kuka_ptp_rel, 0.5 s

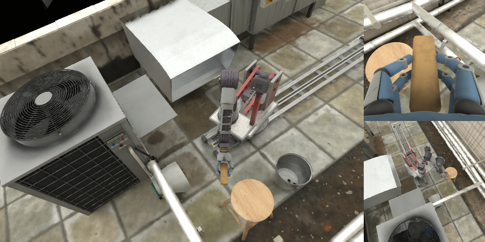R joints -31 14 139 -15 -23 99, 739 301 646, 60 48 -64, 62 -78 0, 43, tips 19 -29 146, 18 30 146, -18 27 145, -18 -27 145. Torso joints 43. Base. Camera 1162 576 2033, -33 -47 -82, -68 72 -14

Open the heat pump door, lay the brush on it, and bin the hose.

PTP_REL {A1 9.40, A2 -3.56, A3 1.36, A4 18.98, A5 2.61, A6 -12.06}
GRIP(28.4)
